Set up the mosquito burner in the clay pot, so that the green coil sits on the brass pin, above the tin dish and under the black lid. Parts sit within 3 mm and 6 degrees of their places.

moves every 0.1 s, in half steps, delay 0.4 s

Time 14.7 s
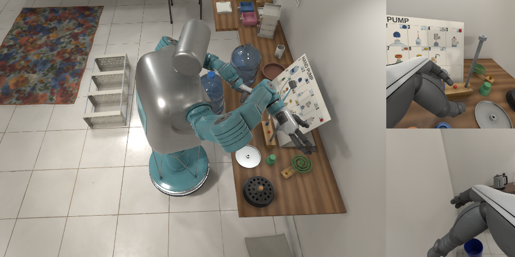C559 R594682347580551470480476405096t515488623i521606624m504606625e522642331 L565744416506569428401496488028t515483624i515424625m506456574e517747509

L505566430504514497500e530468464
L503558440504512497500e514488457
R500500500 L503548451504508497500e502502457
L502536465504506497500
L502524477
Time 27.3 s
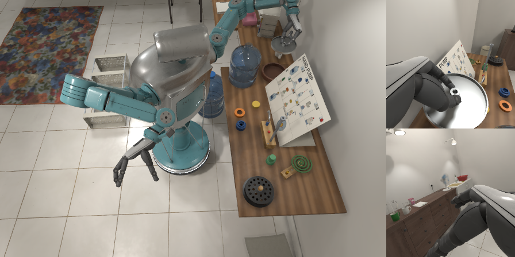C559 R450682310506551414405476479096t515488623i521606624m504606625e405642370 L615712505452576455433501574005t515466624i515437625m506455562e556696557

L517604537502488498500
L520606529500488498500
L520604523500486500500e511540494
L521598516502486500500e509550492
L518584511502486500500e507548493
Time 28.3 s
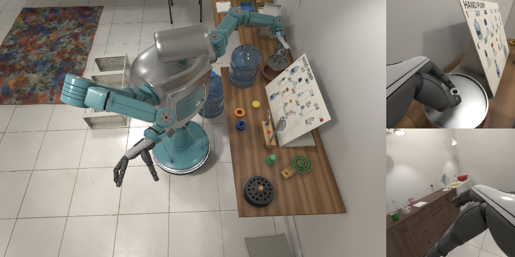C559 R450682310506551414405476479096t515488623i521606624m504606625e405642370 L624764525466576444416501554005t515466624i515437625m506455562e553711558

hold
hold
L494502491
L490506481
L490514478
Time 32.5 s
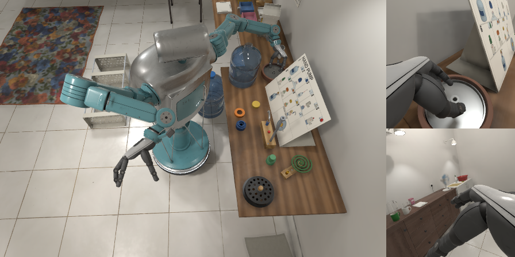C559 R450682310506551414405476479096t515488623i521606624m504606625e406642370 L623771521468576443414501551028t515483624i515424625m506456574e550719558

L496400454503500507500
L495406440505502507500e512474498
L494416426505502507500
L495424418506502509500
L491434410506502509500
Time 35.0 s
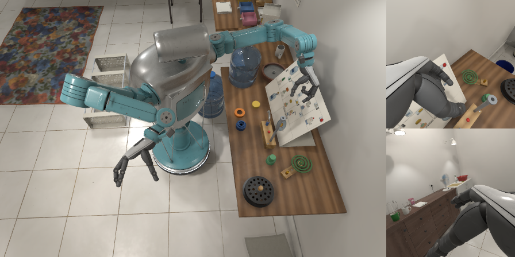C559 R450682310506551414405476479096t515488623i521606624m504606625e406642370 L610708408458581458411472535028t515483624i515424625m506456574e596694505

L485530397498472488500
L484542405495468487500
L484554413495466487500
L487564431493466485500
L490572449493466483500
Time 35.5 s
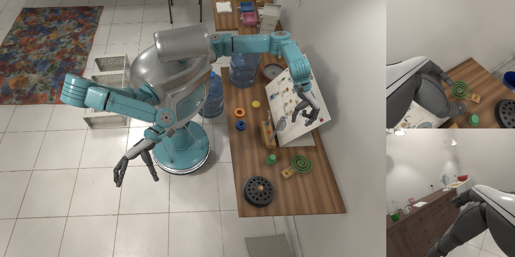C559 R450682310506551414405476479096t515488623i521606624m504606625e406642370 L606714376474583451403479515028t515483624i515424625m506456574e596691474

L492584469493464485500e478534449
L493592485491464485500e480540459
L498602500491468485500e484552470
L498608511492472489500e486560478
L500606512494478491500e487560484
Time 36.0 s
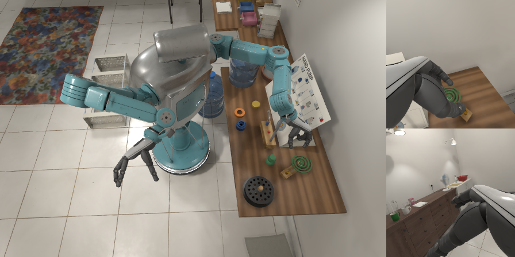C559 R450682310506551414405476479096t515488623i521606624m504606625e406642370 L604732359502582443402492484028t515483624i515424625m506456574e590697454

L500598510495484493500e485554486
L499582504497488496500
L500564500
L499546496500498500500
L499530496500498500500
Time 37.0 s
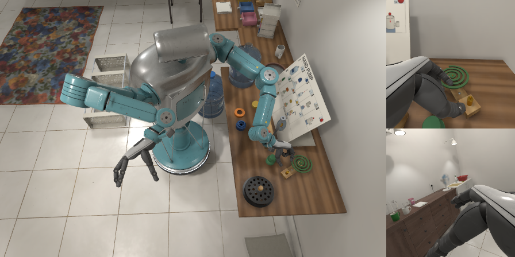C559 R450682310506551414405476479096t515488623i521606624m504606625e406642370 L604770360526577442409500459028t515483624i515424625m506456574e583718446

L506512487t500496500i500504500
L509524474500500498500t500496500
L513532469t500496500i500504500
L511536470t500497500i500504500
L510530476t500497500
L507520482t500497500i500503500
L504510491t500496500i500503500
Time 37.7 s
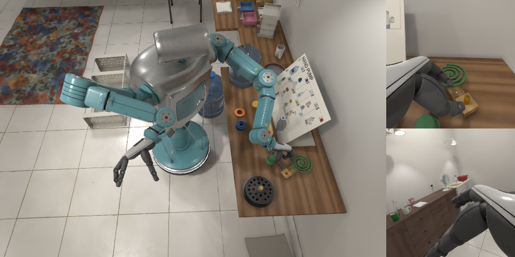C559 R450682310506551414405476479096t515488623i521606624m504606625e406642370 L606772357527577442409500459023t516480624i515427625m506456574e580720444

L502504498i500503500
Lt500496500i500503500
Lt499496500i499503500
Lt499496500i499503500
Lt500496500i500504500
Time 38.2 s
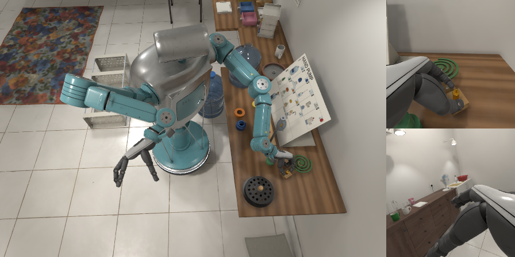C559 R450682310506551414405476479096t515488623i521606624m504606625e406642370 L608779351527577442409500459016t516476624i515432625m506456574e574724438

Lt500496500i500504500
Lt500496500i501504500
Lt500502500i501504500
Li501504500
Li500504500
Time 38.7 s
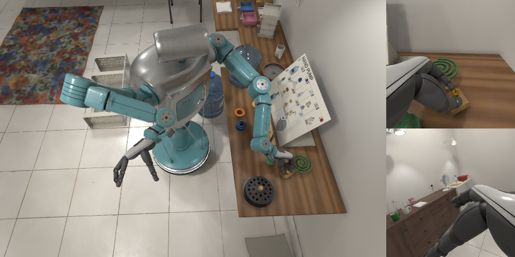C559 R450682310506551414405476479096t515488623i521606624m504606625e406642370 L608779351527577441409500459008t515469624i515437625m506456574e574724438

Li500504500
Li500504500
Li500505500
Lt500496499i500502499
Lt501491498i501505497m500500498
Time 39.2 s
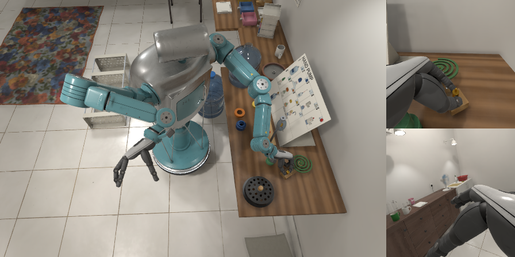C559 R450682310506551414405476479096t515488623i521606624m504606625e406642370 L608779351527577441409500459006t515471624i516443625m506456574e574724438

Lt501488497i502509496m500500497
Lm500500497
Lm500500497
L500498500m500500497
L500484500m500500497e508484501
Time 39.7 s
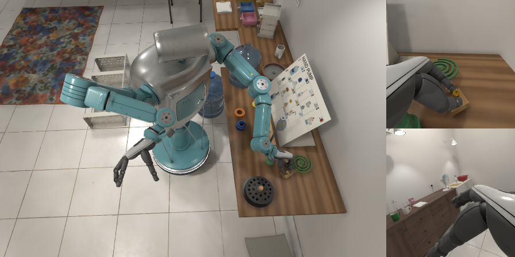C559 R450682310506551414405476479096t515488623i521606624m504606625e406642370 L608779351527577441409500459004t515470624i516445625m506456573e574724438

L500466500
L502446500m500500497
L504430501500502500500
L509412502500504500500
L513400504500504500500m500500497e526444518
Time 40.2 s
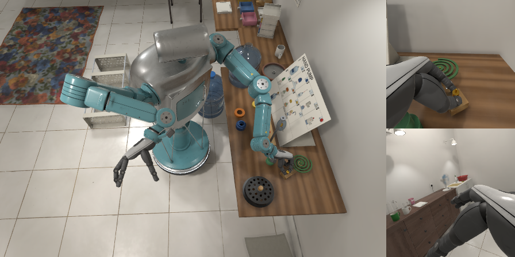C559 R450682310506551414405476479096t515488623i521606624m504606625e406642370 L608778351527577441409500459003t515469624i517445625m506456568e575723438

L520392507500506500500e528438521
L527392511500510502500e530440529
L534394516500514502500e532444539
L537396524500516500500e531446547
L539400533500520500500e533452557
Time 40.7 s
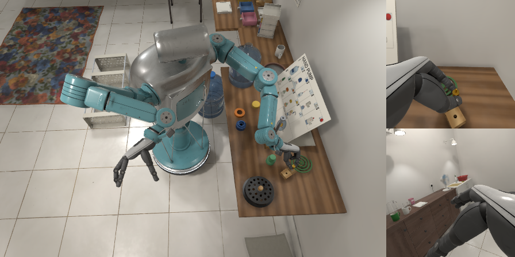C559 R450682310506551414405476479096t515488623i521606624m504606625e406642370 L609758352526576441408501461003t515469624i517445625m506456565e581712442

L542404541500524500500e535458567
L540410554500526500500e533460581
L536416562500528500500
L530422576500530500500
L524434587500532502500
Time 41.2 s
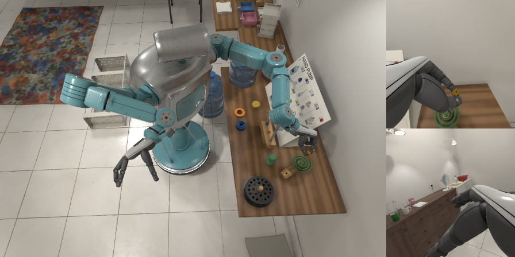C559 R450682310506551414405476479096t515488623i521606624m504606625e406642370 L618730357517577438404500473003t515469624i517445625m507456563e589697453

L518444594500532502500
L510454600500532500500
L503464605500530500500
L500472608502526502500
L496482609502524502500
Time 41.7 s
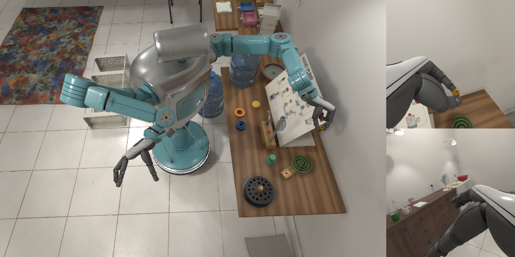C559 R450682310506551414405476479096t515488623i521606624m504606625e406642370 L626707377498577436400500502003t515469624i517445625m507456563e597690483

L492490609500522502500
L490498610500522502500
L490502610502520502500
L488510610502518502500
L488516610502516500500
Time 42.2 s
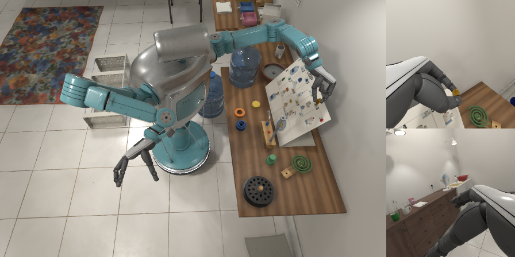C559 R450682310506551414405476479096t515488623i521606624m504606625e406642370 L626699403484577438403500525003t515469624i517445625m507456563e596692505

L488520610502514500500
L490524608500512502500
L489530606500512502500e440516572
L491536605502512502500e438518562
L493540603502510502500e439520554
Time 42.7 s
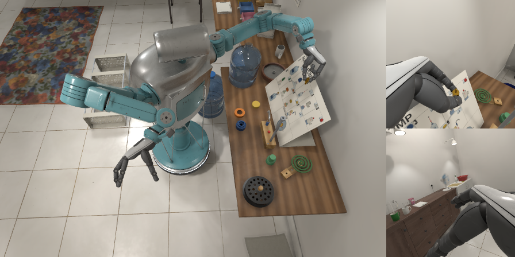C559 R450682310506551414405476479096t515488623i521606624m504606625e406642370 L622701435473577443409500542003t515469624i517445625m507456563e583698535

L494544601502508502500e438518548
L496550600500508500500t502490498m500499500e439518542
L500554598500508500500e443518535
L501558595502508500500e454520525
L503564591502506500500
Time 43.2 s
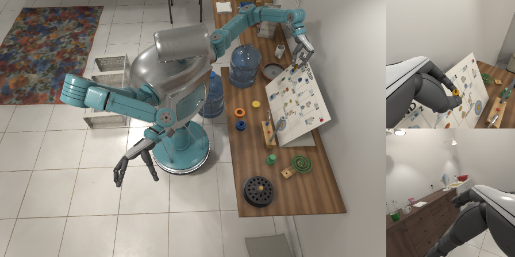C559 R450682310506551414405476479096t515488623i521606624m504606625e405642370 L619710464467577446414499551003t515469624i517445625m507456563e566702551

L504570589502506500500
L507572584
L509576582502504500500
L510580575502504502500
L511586569502504502500
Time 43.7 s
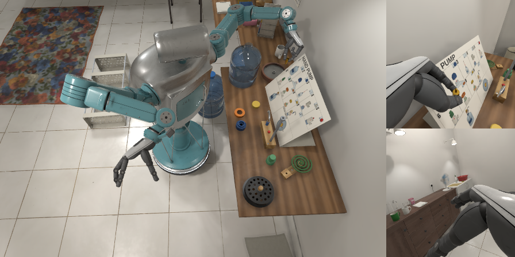C559 R450682310506551414405476479096t515488623i521606624m504606625e405642370 L619724487464577448417499555004t516469624i517445625m507455563e555706557

L514590565502504500500
L515588556
L512584544500502500500
L508574533500502500500e518526487
L506562521e518520488
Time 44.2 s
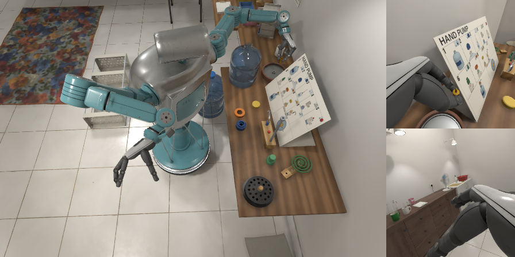C559 R450682310506551414405476479096t515488623i521606624m504606625e405642370 L621747510462577450419498559004t516469624i517445625m507455563e551711559

L503544514e509514492
L501530508e505508495
L501514504
L500506500502500500500
L500500500
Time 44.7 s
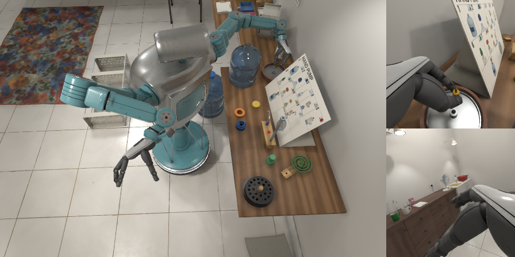C559 R450682310506551414405476479096t515488623i521606624m504606625e405642370 L624767519461577450420498560004t516469624i517445625m507455563e556716556

hold
hold
hold
L500502498
L500506498500500498500
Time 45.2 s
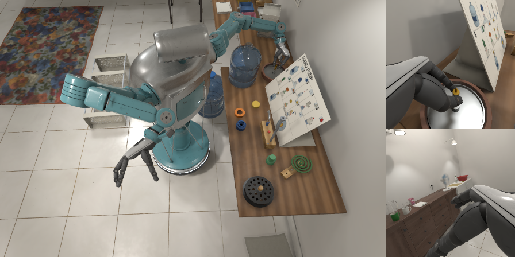C559 R450682310506551414405476479096t515488623i521606624m504606625e406642370 L624769520461578451420498560004t516469624i517445625m507455563e556716555

L500510500
L500512500
L500512500
L502512500
L500512500
L500510500
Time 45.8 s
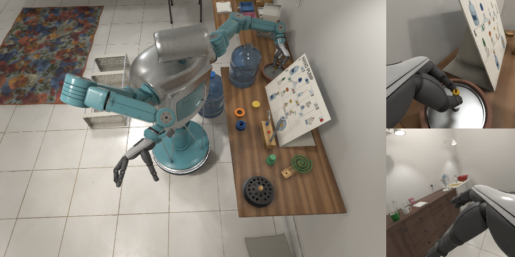C559 R450682310506551414405476479096t515488623i521606624m504606625e406642370 L624771520462578451420499560004t516469624i517445625m507455563e556717555

L500512500
L500512500
L500512500
L500510500
L500508500
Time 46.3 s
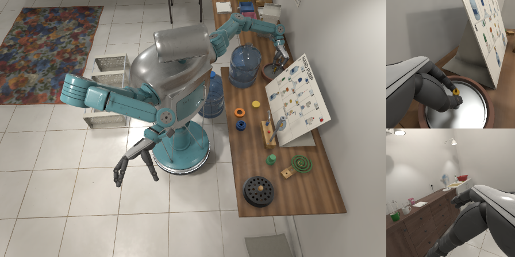C559 R450682310506551414405476479096t515488623i521606624m504606625e406642370 L624774520462578451420499560004t516469624i517445625m507455563e557718555

hold
hold
hold
Lt500495499i500504499
Lt500501500i500501500
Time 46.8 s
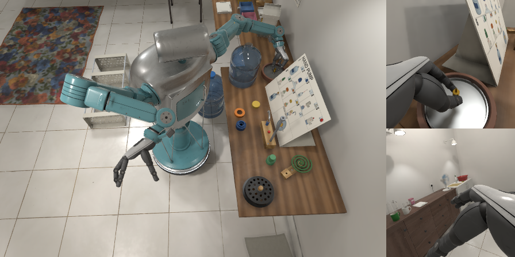C559 R450682310506551414405476479096t515488623i521606624m504606625e406642370 L624777520462578451420499560004t516469624i517445625m507455563e557719554

Li500499500
Lt500502500i500499500
Lt500502500i500498500
Lt500502500i500497500
Lt500507500i499489500m500502503
Lt500512500i499484500m500501503
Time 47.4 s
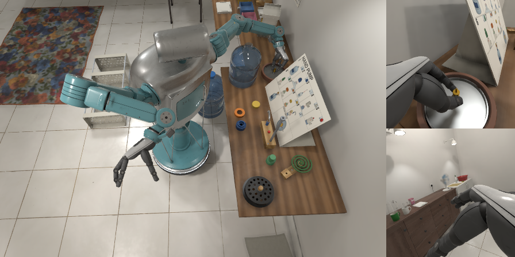C559 R450682310506551414405476479096t515488623i521606624m504606625e406642370 L624777520462578451420499560006t516471625i517444626m507455563e557719554

Lt499511500i499485500m500501507
Lt499505500m500501507
Lm500500506
Lm500500504
hold
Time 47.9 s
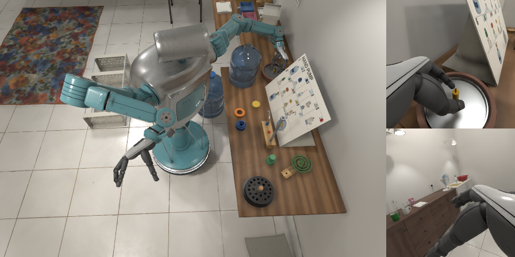C559 R450682310506551414405476479096t515488623i521606624m504606625e406642370 L624777520462578451420499560025t516482625i516428626m507456567e557719554

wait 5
Lt504516500i506483500m499503504
Lt504520500m499498509
Lt503518500i505481499m499496511
Lt501511499i503481496m499495511
Li502481495m499494511
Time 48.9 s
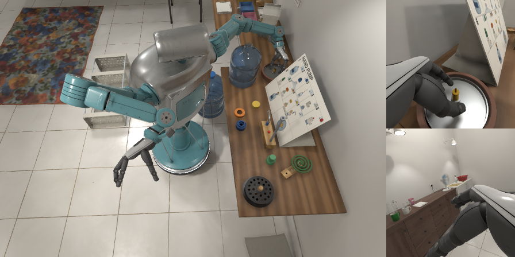C559 R450682310506551414405476479096t515488623i521606624m504606625e406642370 L624777520462578451420499560027t515483625i515424626m507457574e557719554

Li502482493m500492510
Li502482492m500491510
Li501483490m500490510
Li501488492m500489509
Li500495496m500488508
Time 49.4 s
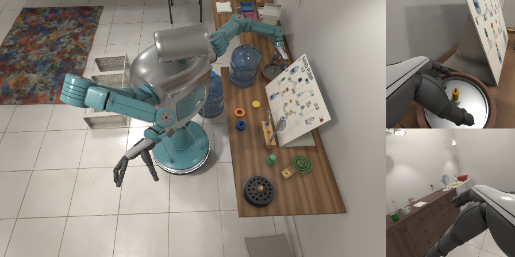C559 R450682310506551414405476479096t515488623i521606624m504606625e406642370 L624777520462578451420499560067t519505624i522393623m505453590e557719554

Lm500487507
Lm500486506
L500498500m500485505
L502482500i501496497m500485504
L502466498m500484503
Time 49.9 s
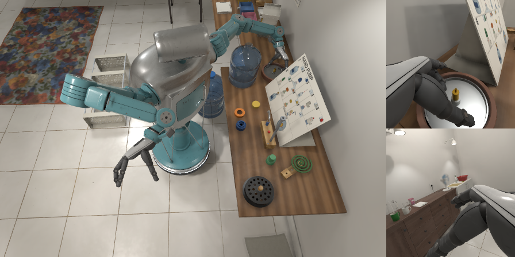C559 R450682310506551414405476479096t515488623i521606624m504606625e406642370 L624777520462578451420499560087t519506624i524373613m505434607e557719554

L500454498i500498498m500488503
L496446499m500491503
L491428496498500498500m500493503
L484412493498498498500i500497497m500494502
L477404486498496498500m500494502
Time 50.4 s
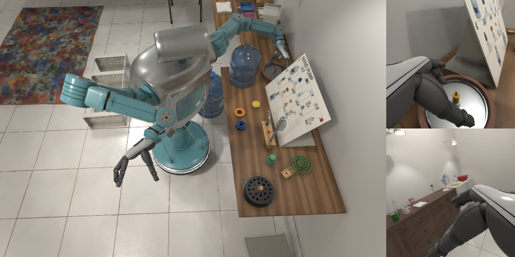C559 R450682310506551414405476479096t515488623i521606624m504606625e406642370 L624773520462578451420499560096t519507624i525370611m505413614e557718555

L471400477498496498500m500494502
L473400466497494496500m500495502
L478404459497494496500m500494502
L487408450495492497500m500494501
L493412442495492497500m499494501
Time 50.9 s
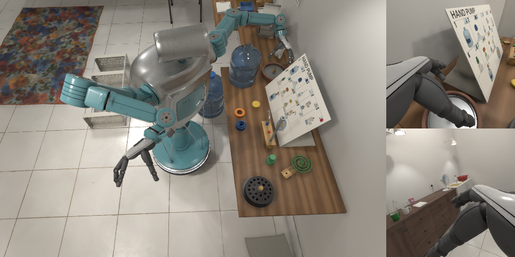C559 R450682310506551414405476479096t515488623i521606624m504606625e406642370 L620750517464578449419501558096t519507624i524373613m505398619e547711560

L504418434495490497500m499494501e510484498
L513424426498490498500m500494501e525482493
L520428423498490500500m500494500e544480486
L526432422498490500500m500494500
L530434421496490501500m500494499
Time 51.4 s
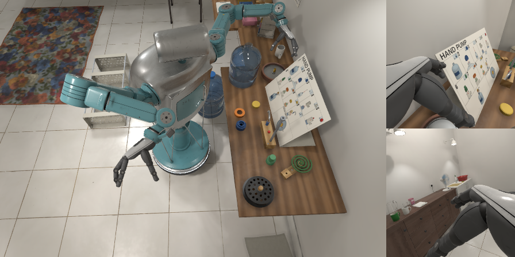C559 R450682310506551414405476479096t515488623i521606624m504606625e406642370 L617725504471578445415505553096t519507624i524373613m504389622e544706562

L532438419498490502500m500494499
L534438418499490504500
L536438420499490504500
L534438420498490502500m500499500
L532438421500492502500
